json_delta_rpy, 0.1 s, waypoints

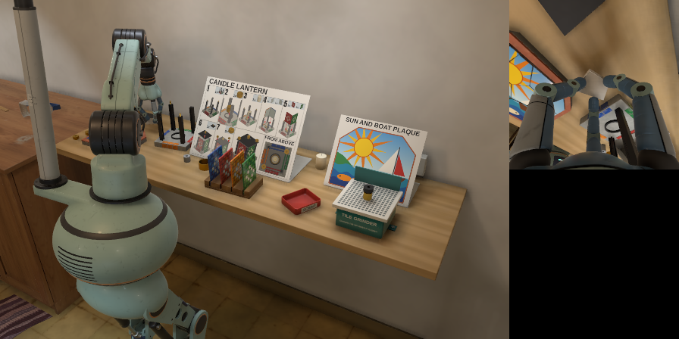R 557 341 59, 1 0 -100, 36 -93 0, 32, tips 0 -22 146, 23 11 146, -22 12 147. Base. Camera -868 -815 848, 78 38 -51, 43 -90 -2

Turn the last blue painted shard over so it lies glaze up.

{"arm": {"position": {"x": -61.6, "y": 30.0, "z": 2.0}, "rotation": {"roll": 0.1, "pitch": 0.1, "yaw": 14.6}, "grip": 0.13, "thumb": {"thumb_x": 0.0, "thumb_y": 3.6, "thumb_z": -1.2}, "index": {"index_x": -7.3, "index_y": -2.8, "index_z": -2.9}, "middle": {"middle_x": 7.8, "middle_y": -3.2, "middle_z": -2.9}}, "base": {"forward": 0.0, "left": 0.2, "turn_left": 0.0}}
